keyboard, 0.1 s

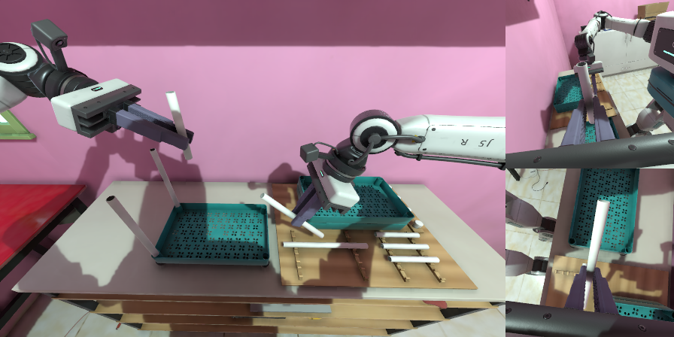R 113 375 254, -32 95 0, 1 0 100, 13. L -132 163 286, 90 43 -10, -11 0 -99, 13. Base. Head 0 40. Camera 517, 0 64 77, 100 0 0

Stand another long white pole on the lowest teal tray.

R> a7 r5 w10 j4 x13 L> d19 r1 w12 q1 x13
